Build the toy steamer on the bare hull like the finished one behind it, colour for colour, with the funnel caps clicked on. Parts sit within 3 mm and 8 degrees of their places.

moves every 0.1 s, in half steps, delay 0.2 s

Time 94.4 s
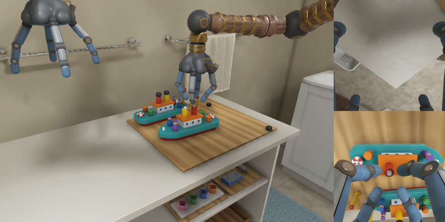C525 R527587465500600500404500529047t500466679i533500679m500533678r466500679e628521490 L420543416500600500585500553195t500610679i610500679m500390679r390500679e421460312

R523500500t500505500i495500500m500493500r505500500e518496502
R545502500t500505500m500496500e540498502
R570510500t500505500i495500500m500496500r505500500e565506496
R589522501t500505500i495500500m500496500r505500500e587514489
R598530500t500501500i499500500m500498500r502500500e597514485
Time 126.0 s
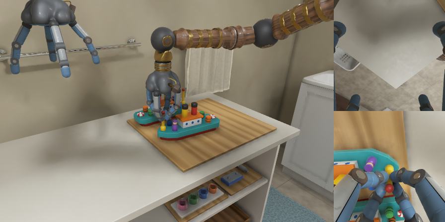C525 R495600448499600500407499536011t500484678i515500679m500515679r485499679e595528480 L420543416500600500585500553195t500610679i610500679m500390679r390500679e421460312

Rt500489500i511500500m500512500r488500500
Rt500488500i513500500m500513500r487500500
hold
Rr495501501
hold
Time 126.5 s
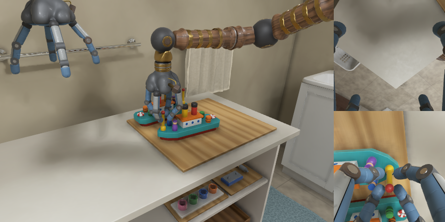C525 R496600448499600500407499536037t500471678i528500678m500528679r472499678e595528480 L420543416500600500585500553195t500610679i610500679m500390679r390500679e421460312

R503496499
R503480499
R503458499e493476508
R506432496e493462514
R513418488
R532428465
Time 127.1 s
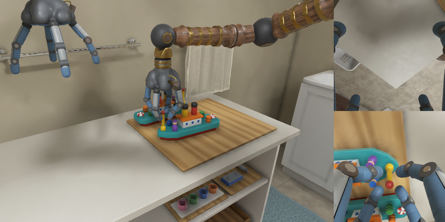C525 R496594448499600501407499536040t500470678i530500679m500530679r470500679e595524482 L420542416500600500585500553195t500610679i610500679m500390679r390500679e421460312

R551446442
R563464427e515500506
R566474424e513498505
R566480424e510474514
R565482428e504472512
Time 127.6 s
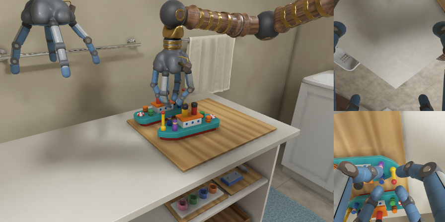C525 R507579435498600501407498537040t500470678i530500679m500530679r470500679e599521485 L420542416500600500585500553195t500610679i610500679m500390679r390500679e421460312

R553486443e500490504
R537490458e500502500
R521496478
R509498493
hold
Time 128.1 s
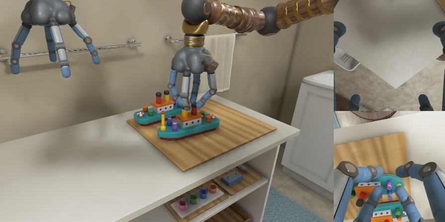C525 R520575420499600501407498536040t500470678i530500679m500530679r470500679e599517486 L420542416500600500585500553195t500610679i610500679m500390679r390500679e421460312

hold
R513502517500506500500t500504500i496500500m500495500r506500499
R525506541500514500500
R538516565500520500500t500504501i495500500m500495500r505500500
R547528581500526500500t500504500i495500500m500495500r504500500
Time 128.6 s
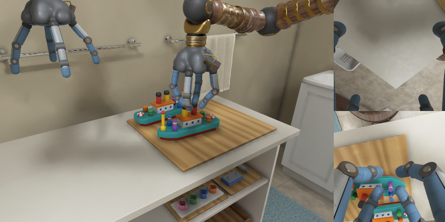C525 R521576423499600501408499539036t500472678i528500679m500528679r473500679e604518487 L420543416500600500585500553195t500610679i610500679m500390679r390500679e421460312

R551536587500528500500t500504500i495500500m500495500r504500500e597516510
R550538589500530500500t500505500i495500500m500495500r505500500e594514505
R549538588500530500500t500504500i495500500m500494500r505500500e589514501
R549538586502528501500t500505500i495500500m500495500r505500500e584514497
R551538587502528501500t500505500i495500500m500494500r505500500e582514492
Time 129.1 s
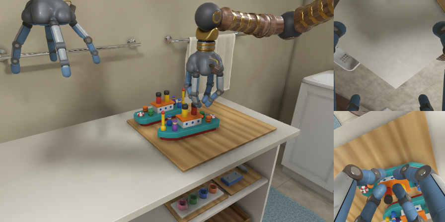C525 R533584446500600500421500561022t500479679i521500679m500520679r479500679e630523490 L420542416500600500585500553195t500610679i610500679m500390679r390500679e421460312

R549538586500530500500t500505500i495500500m500494500r505500500e574514489
R548542584500530500500t500505500i494500500r505500500e565514486
R544546578502526501500t500502499i497500498m500496498r503500498e555516484
R531544554502518501500t500505498i492500496m500492496r508500496e535514487
R519538528t500501500i498500499m500497499r502500499e516514491
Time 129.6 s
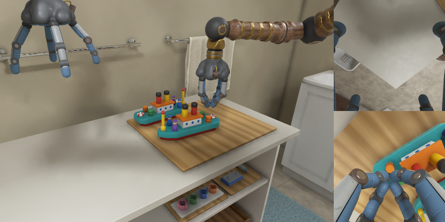C525 R546596469499600500441500580007t500486679i514500679m500513680r486500679e650527486 L420542416500600500585500553195t500610679i610500679m500390679r390500679e421460312

R508522512503502499500t500503499i494500498m500494497r506500498
Rt500502499i496500498m500496498r504500498
hold
Rt500501499i499500499m500499499r501500499
R503500499t500502499i496500498m500496498r504500498
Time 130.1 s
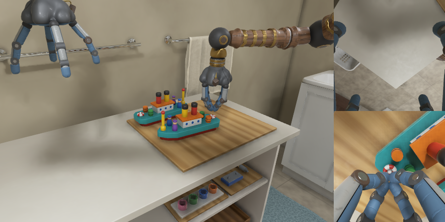C525 R549603475500600501446499584003t500488678i512500678m500511679r488500678e653529485 L420543416500600500585500553195t500610679i610500679m500390679r390500679e421460312

R503516499
R501532498
R501532498
R503522499499500502500
R503512497
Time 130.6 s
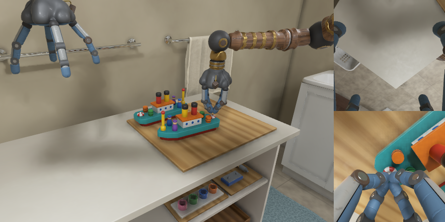C525 R549607475500600501445499584004t500488678i512499678m500511678r488500678e653532484 L420543416500600500585500553195t500610679i610500679m500390679r390500679e421460312

hold
Rt500505498i492501496m500492496r508500496
Rt500507496i489501494m500489493r511500494
R502502501500502500500
R504502501500510500500r511500494
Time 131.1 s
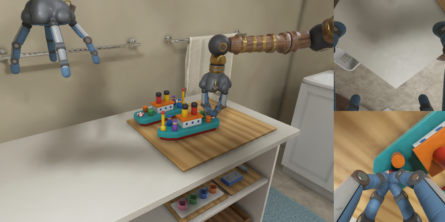C525 R549609475500600501445499584002t500489678i512500678m500510678r489500678e653532483 L420543416500600500585500553195t500610679i610500679m500390679r390500679e421460312

R504502500500518500500
R503502499500520500500
R503502499500520500500m500489494
R503502499500520500500e497506497
R503502499500520500500
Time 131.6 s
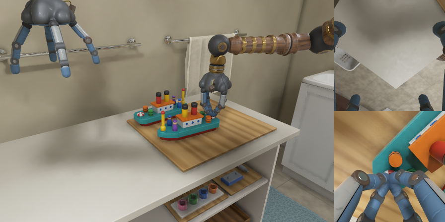C525 R549609475500600500458500591001t500489678i511500678m500510678r489500678e653535482 L420542416500600500585500553195t500610679i610500679m500390679r390500679e421460312

R502502501500514500500
hold
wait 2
R504498500
R504484500
R503462499
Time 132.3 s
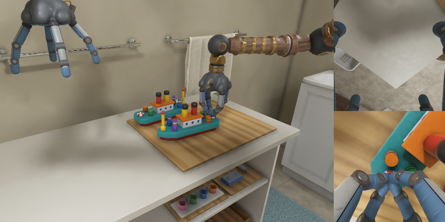C525 R549609475500600500467500594001t500489678i511500678m500510678r489500678e653536482 L420543416500600500585500553195t500610679i610500679m500390679r390500679e421460312

R503434499
R503416497e492464521
R503408491e492458523
R508408479e491460520
R515428452e497454520
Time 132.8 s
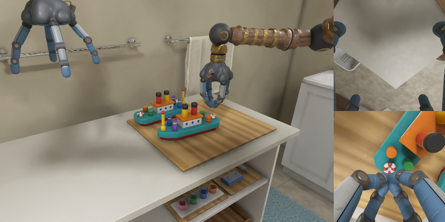C525 R549594475500600501467499594001t500489678i511500678m500510678r489500678e653529485 L420542416500600500585500553195t500610679i610500679m500390679r390500679e421460312

R523452425t500504498i493500496m500493496r507500496e497452520
R531468409t500501500i497500499m500497499r503500499e498476510
R531476405i498500499m499497499r502500499e494476511
R531482405t500501499m499497498r503500498e486460516
R528484412t500499500i500500501m499501500r499500500e483474513
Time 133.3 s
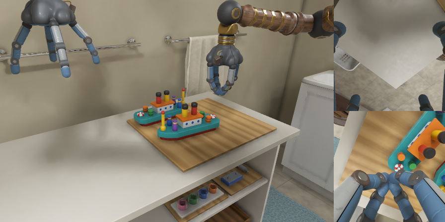C525 R554579458499600501467499594003t500488678i512500678m500511679r488500679e653519489 L420543416500600500585500553195t500610679i610500679m500390679r390500679e421460312

R524486430t500500501
R518490451t500501500
R510494474t500501500i499500499r501500500
hold
R503500499r502500500
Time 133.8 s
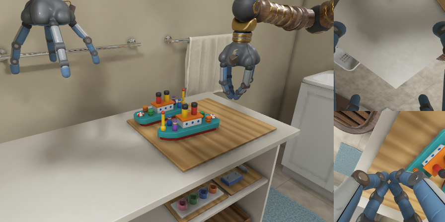C525 R560575440500600501467499594006t500487679i513500680m500512679r486500679e649516491 L420543416500600500585500553195t500610679i610500679m500390679r390500679e421460312

hold
Rt500497500i502500500m500503500r498500500
Rt500492500i508500500m500509500r493500500
Rt500486501i513500500m500514500r487500500
Rt500484500i517500500m501517500r483500500
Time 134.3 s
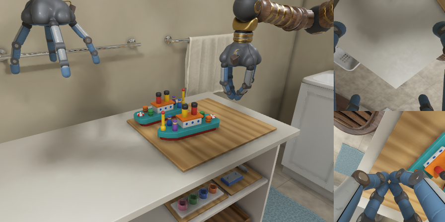C525 R560575439500600500467500594008t500486679i514500679m499514679r486500679e649517491 L420543416500600500585500553195t500610679i610500679m500390679r390500679e421460312

Rt500483499i518500500m501518500r481500500
Rt500487499i516500500m500515500r484500500
hold
Rt500496500
hold
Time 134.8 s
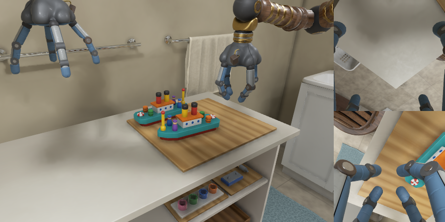C525 R560575439500600500467500594054t500463679i537500679m500537678r463500679e649517491 L420543416500600500585500553195t500610679i610500679m500390679r390500679e421460312

hold
hold
hold
hold
hold
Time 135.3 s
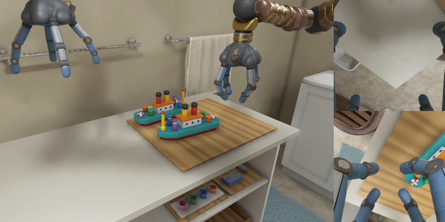C525 R560575439500600500467500594060t500460679i540500679m500539679r460500679e649517491 L420543416500600500585500553195t500610679i610500679m500390679r390500679e421460312

hold
hold
hold
hold
hold
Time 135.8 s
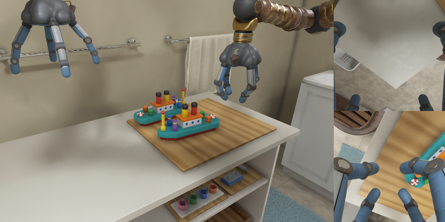C525 R560575439500600500467500594060t500460679i540500679m500539679r460500679e649517491 L420543416500600500585500553195t500610679i610500679m500390679r390500679e421460312

done
